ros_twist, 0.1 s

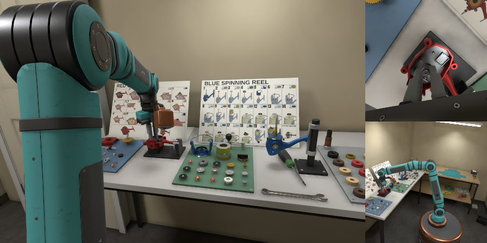R 758 192 68, 0 0 -100, 82 -58 0, 14. Base. Camera -18 -216 430, 89 31 -33, 31 -95 -7

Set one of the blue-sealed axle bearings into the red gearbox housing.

twist: {linear: {x: -0.003, y: -0.001, z: 0.001}, angular: {x: -0.02, y: 0.03, z: -0.03}}
gripper: {position: 0.000}
cmd_vel: {linear: {x: 0.000, y: 0.000}, angular: {z: 0.00}}
